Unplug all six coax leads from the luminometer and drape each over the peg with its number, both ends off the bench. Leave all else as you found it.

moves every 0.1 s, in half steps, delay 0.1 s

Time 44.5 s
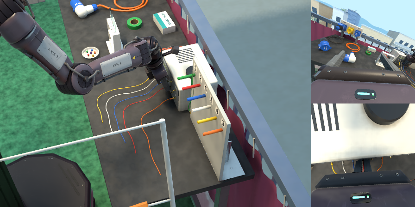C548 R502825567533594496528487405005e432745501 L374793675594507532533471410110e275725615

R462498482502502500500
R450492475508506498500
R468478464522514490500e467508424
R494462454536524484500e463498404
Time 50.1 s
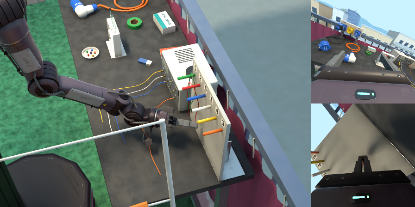C548 R527812511598505481507580559005e406754511 L373792675594507532533471410110e275725615

R500502498500500500519
hold
hold
hold
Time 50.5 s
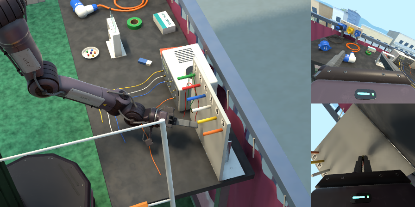C548 R527812512598505481507580559015e406754511 L374793675594507532533471410110e275725615

hold
hold
R496504496
R480504490494496504500
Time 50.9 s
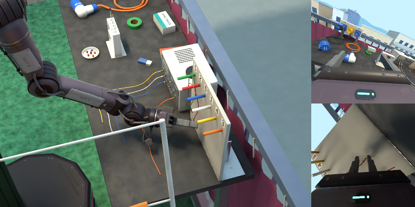C548 R527812511598505481507580559024e406754510 L374792675594507532533471410110e275725615

R458504484484492510500e443510453
R436500479474486516500
R424498481466480520500
R432494499462472522500
